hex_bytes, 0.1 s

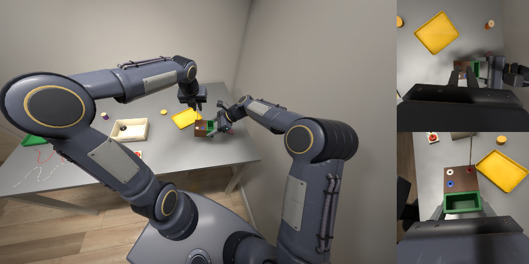R 59 536 446, -67 74 4, 6 0 100, 70. L -4 413 469, 20 94 27, 98 -17 -15, 17. Camera 629, 0 78 62, 100 0 0

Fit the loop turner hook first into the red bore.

80080080080080080074B800800800800800800DDA
